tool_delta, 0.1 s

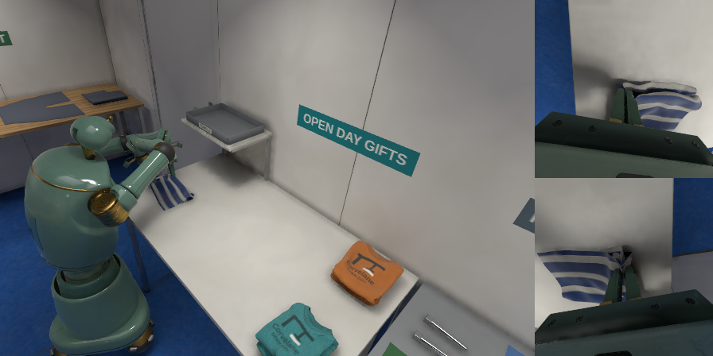R -545 949 1325, 26 96 -5, -63 21 75, 8. L -464 950 1398, 15 98 -15, 63 -21 -74, 2. Base. Camera 997, 3 56 83, 100 -5 0

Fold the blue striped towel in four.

R503514512500500500499 L500486512500500500503 B500500500
